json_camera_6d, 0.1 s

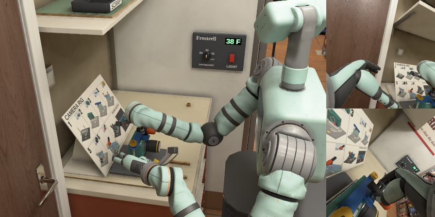R -78 83 1469, 7 74 67, 11 -68 73, 14, tips 13 25 104, 18 51 105, 3 51 106. L -92 149 1107, -9 -3 100, 97 22 9, 81, tips 13 10 103, 18 -89 104, 3 -89 105. Base. Camera 952, -1 -88 -48
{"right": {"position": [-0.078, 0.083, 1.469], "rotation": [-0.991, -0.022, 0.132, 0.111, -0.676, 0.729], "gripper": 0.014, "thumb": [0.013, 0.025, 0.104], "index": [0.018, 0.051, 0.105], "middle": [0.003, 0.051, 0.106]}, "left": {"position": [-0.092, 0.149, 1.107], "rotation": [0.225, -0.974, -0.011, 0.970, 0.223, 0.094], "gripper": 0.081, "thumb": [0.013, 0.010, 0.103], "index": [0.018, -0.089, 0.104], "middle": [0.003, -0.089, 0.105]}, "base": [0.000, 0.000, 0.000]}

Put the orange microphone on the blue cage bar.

{"right": {"position": [-0.077, 0.084, 1.470], "rotation": [-0.991, -0.022, 0.132, 0.112, -0.675, 0.729], "gripper": 0.000, "thumb": [0.013, 0.032, 0.102], "index": [0.018, 0.047, 0.104], "middle": [0.003, 0.049, 0.105]}, "left": {"position": [-0.092, 0.149, 1.107], "rotation": [0.226, -0.974, -0.010, 0.970, 0.224, 0.095], "gripper": 0.081, "thumb": [0.013, 0.010, 0.103], "index": [0.018, -0.089, 0.104], "middle": [0.003, -0.089, 0.105]}, "base": [0.000, 0.000, 0.000]}
